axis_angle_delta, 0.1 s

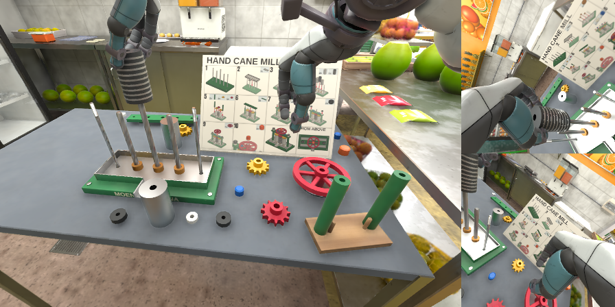R 669 -60 214, 0 0 -100, 97 26 -1, 18, tips 22 31 153, 23 85 155, 8 54 93. L 680 267 320, 0 47 -88, -100 -2 -1, 45, tips 22 -25 153, 34 -92 155, 9 -89 154. Base. Head 8 36. Camera 279 12 396, 80 11 -59, 13 -99 0

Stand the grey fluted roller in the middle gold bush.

right position: 0.0 0.0 0.0; gripper: 1.9; thumb: 0.0 0.0 0.0; index: 0.0 0.0 0.0; middle: 0.0 0.0 0.0
left position: 0.0 -0.1 -2.3; rotation: -0.52 -0.82 0.22 0.1; gripper: 3.0; thumb: 0.0 -2.7 -0.7; index: -0.3 1.7 -0.4; middle: -0.1 1.2 -0.4
base: 0.0 0.0 0.0
head: 0.2 0.0
